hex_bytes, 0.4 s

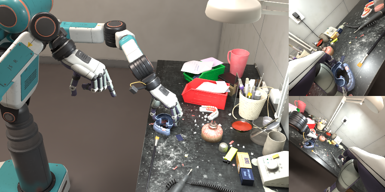R -141 454 717, 0 100 0, 99 0 -11, 65, tips 15 -10 122, 16 103 119, 6 37 88, -9 32 83, -19 33 74. L 80 693 909, 0 100 0, -91 0 41, 69, tips 15 -5 123, 22 -91 122, 4 -88 123, -12 -82 120, -28 -83 106. Camera 735, 0 54 84, 100 0 0

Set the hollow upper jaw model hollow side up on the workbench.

7FE8088038008008004D78008008008008008008008008007FC7F47C37F98007EA76082A6E380681C8006AD800800800800800800800800800800800800800800800
